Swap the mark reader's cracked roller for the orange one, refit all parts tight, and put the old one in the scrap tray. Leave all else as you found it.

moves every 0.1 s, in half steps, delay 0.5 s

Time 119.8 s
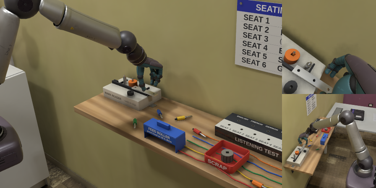C527 R499651567500600500568500573041t515519624i524575625m506575625r490540566l479539559e416552511

R496532497i500495500m500495500
R496532499t501504499m500498499
R498524500t501500500i499500500m501500500
Rt500499500i500499500m501500500
Rt500499500i501500500
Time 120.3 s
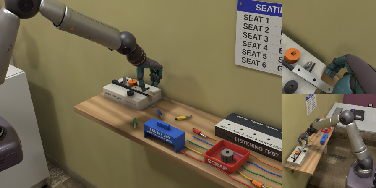C527 R499652567500600500568500573035t515522625i524572625m506572625r490540566l479539559e416552511

Ri501500500
hold
Ri499500500
Rt500504500i499495500m499495500
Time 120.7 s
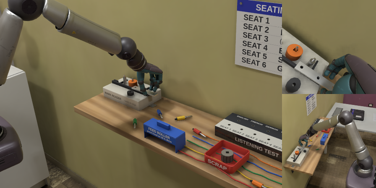C527 R498656567500600500568500573029t515525624i523569625m506569625r490540566l479539559e418554511

hold
Ri500495500m500495500
Rt500503500i500495500m500495500
Rt499503500i500495500m500495500
Rt499501500i500495500m500495500
Rt500503499i500498499m500499499
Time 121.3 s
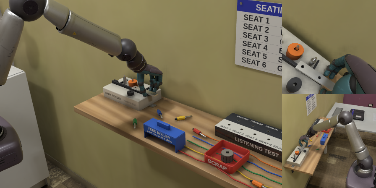C527 R498657568500600500568500573025t515527624i523566625m506567625r490540566l479539559e418554511

Rt501512497i499495498m500496498r500500498l500501498
Rt502519494i498492497m500493496r500500497l501500497
Rt502519494i498491497m499491496l501501497
R498492498t502519494i499489496m499490496r500500497l501501497
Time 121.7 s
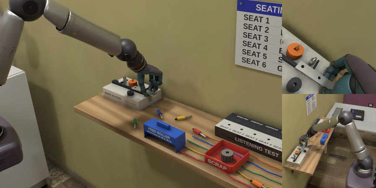C527 R498657568500600500568500573018t515529624i524562626m506561626r490540566l479539559e418554511

R498480498r500500497
R498458500l500500498
R495432505r500500497l500500498e464478511
R482428526
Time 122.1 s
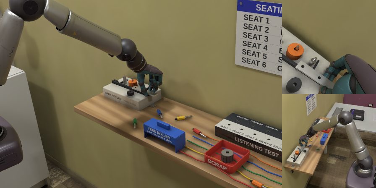C527 R498657568500600500568500573015t516531624i523561625m507561625r490540563l479539557e418554511

R465444554500502500500i498490497r500501497l500501498
R447470578
R440488589500504500500
R447500580r499501499l500501499
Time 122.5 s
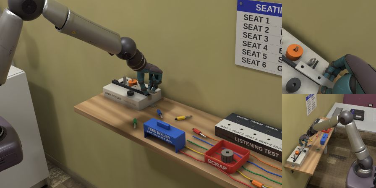C527 R498653567500600500568500573015t515531624i524561625m506561625r490540560l479540554e416552511

R460508557
R477512533
R488510515r500501499
hold
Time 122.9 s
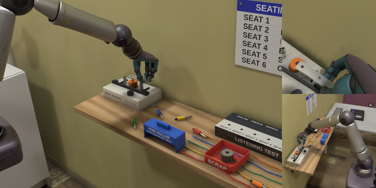C527 R493645576500600500569500573015t515531624i524561625m506561625r490541557l478541552e409550517

hold
hold
R500504498
R500508498502498502500
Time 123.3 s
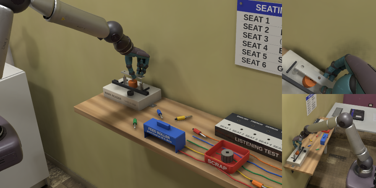C527 R487647585500600500569500572015t515531624i524561625m506561625r490542557l478542551e406550522

R500512498504498503500
R500512498
R500512498
R500512498
R500514498
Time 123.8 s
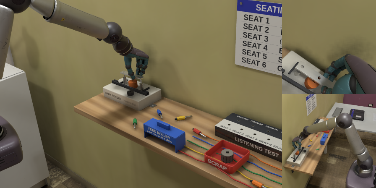C527 R487647586500600500569500572015t515531624i524561625m506561625r490543556l478542551e407550522

R498514498
R498512498
R498510498
hold
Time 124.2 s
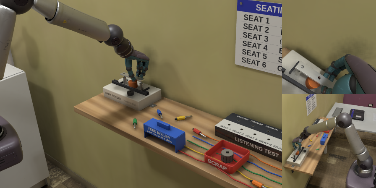C527 R487650586499600502569500572015t515531624i524561625m506561625r490543556l478542551e408551521

R498504498
hold
hold
R498500498t502514495i498492497m500493497
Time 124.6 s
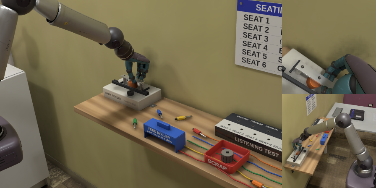C527 R487652586499600502569500572015t515531624i524561625m506561625r490543556l478542551e410552521

R498498498t500505499i499497499m500498499
Rt500499500i500501500m500501500
R500496498t500497500i501503500m500503500
R500486498t500495500i500505500m500505500
R500474498500496500500t500492500i500510500m500510500r500500503l501498502
R498466498500486500500t500495500i500508500m500507500r500499504l500499503
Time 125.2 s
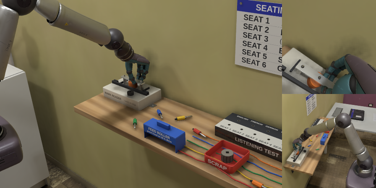C527 R487652586499600502569500572016t515530624i523561625m506561625r490543556l478542551e410552521

R498464498500474500500t500498500i500504500r500498507l500498506
R499468496500464500500r500499504
R497472492500458500500r500501503l500500503
R494480483500454498500r500500502l501500502
R491486479500452498500r500500502
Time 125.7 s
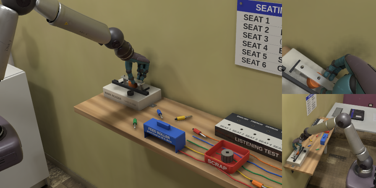C527 R487650586499600502568500573031t515523624i524569625m506569625r490542558l478541552e409551520

R488494472502450500500
R488496470502450500500r500499501l500500501
R486500468500450500500r500499501
R486498468500452500500
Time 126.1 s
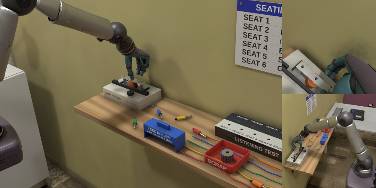C527 R486646585499600501553500585033t515523624i524571625m506571625r490542563l478540558e413551514

R484500470500452500500r500500501
R486500470500452500500
R488502470500450500500
R488502470500450500500
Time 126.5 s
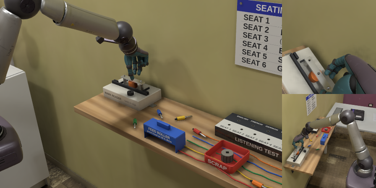C527 R485645581499600501528500596033t515523624i524571625m506571625r490541565l479539559e418552507

R489504474500450500500e527522493
R489508478500452500500
R492512483500452500500
R492516487500452500500
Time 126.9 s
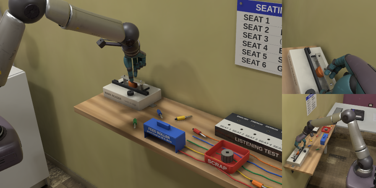C527 R483645577499600500502500600033t515523624i524571625m506571625r490540566l478539559e422555503

R495518489500452500500
R497520494500452500500
R497520496500454500500
R498518498500458500500
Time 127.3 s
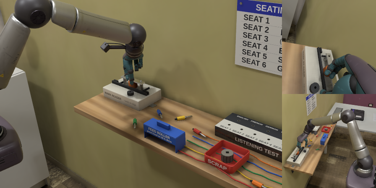C527 R481646573500600500475500597033t515523624i524571625m506571625r490540566l478539559e426558502

R498514498500466500500
R498510498500476500500
hold
R498502500
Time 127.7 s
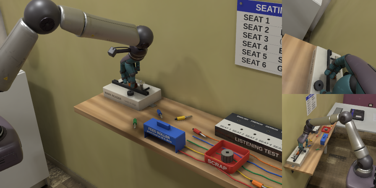C527 R481649572500600500451500587033t515523624i524571625m506571625r490540566l478539559e432564503

hold
hold
hold
R498504498
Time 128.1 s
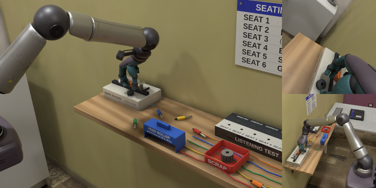C527 R481651571500600500436500577033t515523624i524571625m506571625r490540566l478539559e435568504

R498512498
R498522498
R498528500
R496526499
R498522500
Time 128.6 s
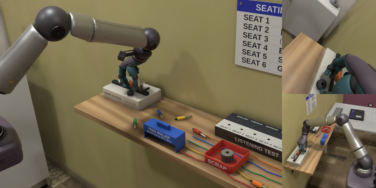C527 R481652571500600500435500576033t515523624i524571625m506571625r490540566l478539559e435568505

hold
R498506498
hold
hold
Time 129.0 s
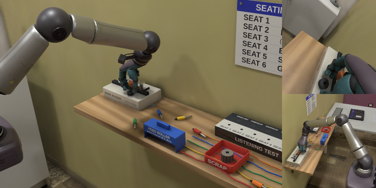C527 R480656571500600500435500576033t515523624i524571625m506571625r490540566l478539559e436569505

hold
Rt500504500i500495500m500495500
hold
Rt500504500i500495500m500495500
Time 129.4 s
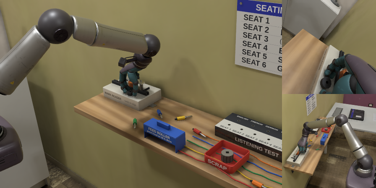C527 R480658571500600500435500576033t515523624i524571625m506571625r490540566l478539559e437570505

Rt500504500i500495500m500495500
Ri500495500m500495500
Rt500499500i500494500m500495500
Rt500503499i500498499m500499499
Rt501510497i499497498m500498498r500500498l501500498
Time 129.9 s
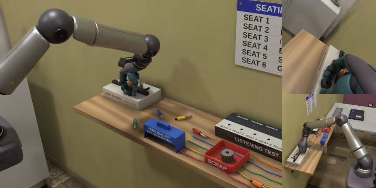C527 R480657571500600500435500576025t515526624i524566625m506566625r490540566l478539559e437570505

Rt501517496i499496498m500496498r500500497
Ri499495498m500495498r500500497l501500497
Rt501513497i499493498m500494498r500500497
R498488500r500500497l501500498
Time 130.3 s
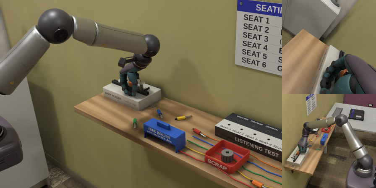C527 R480657571500600500435500576021t515525624i524562626m506562625r490540566l478539559e437570505

R498476500r500500497l500500498
R500452500r500500497l500500498
R502432500
R516426514r500501497l500501498
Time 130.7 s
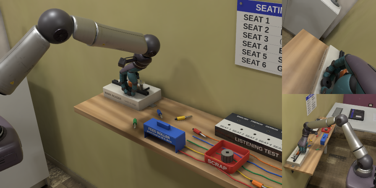C527 R480657571500600500435500576019t515529624i524563625m506563625r490540563l479539556e437570505

R530432530500498500500
R548454547
R555478554500496500500r500501499l500501498
R547500544
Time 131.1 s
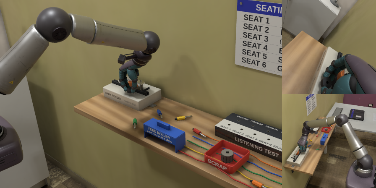C527 R481652572500600500435500576019t515529624i524563625m507563625r490540559l479539554e435568504

R530510530
R514510514m499493497r499501499l500501500
hold
hold
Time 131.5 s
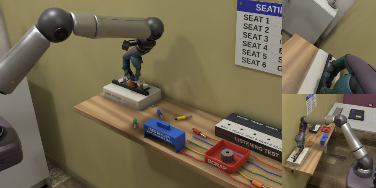C527 R487643578500600500434500575019t515529624i524563625m507563625r490541557l478541552e438573510

R500500498
hold
hold
R498504498
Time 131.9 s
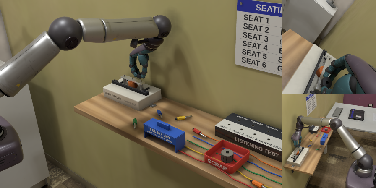C527 R491645582500600500433500574019t515529624i524563625m506563625r490542556l478542551e441579514

R498508498
R498510498
R498510498
R496510497
R496510497
R498510498
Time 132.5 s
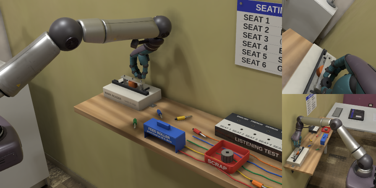C527 R491645582500600500433500574018t515529624i524563625m506563625r490542556l478542551e441579514

R498508498
hold
R498502500
hold
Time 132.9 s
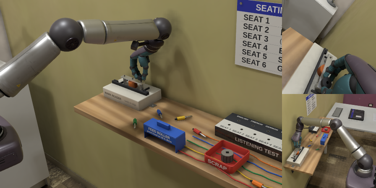C527 R491647581500600500433500574018t515529624i524563625m506563625r490542556l478542551e441579514

hold
R498502498500516500500
R498502498500534500500
R498502498500560500500
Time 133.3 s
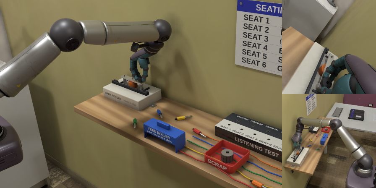C527 R491648581500600500433500574018t515529624i524563625m506563625r490542556l478542551e441580514

R498502500500582500500
R498502500500606500500i498493498m500495498r500501499
R498502500500624500500e415400485
R498502498500636500500
R498502498500640498500
R499502496500634498500
